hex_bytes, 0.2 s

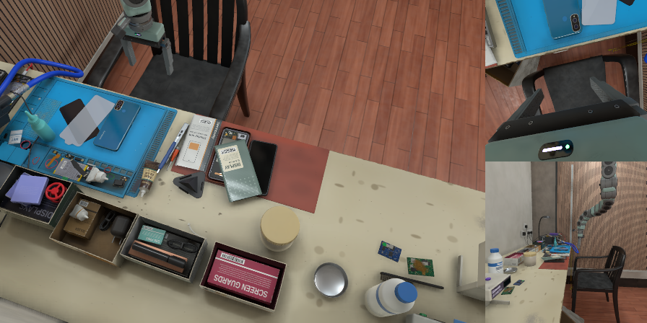R -275 848 752, -2 100 -9, -95 1 30, 110. Camera 966, 0 89 45, 100 0 0

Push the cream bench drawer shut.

done
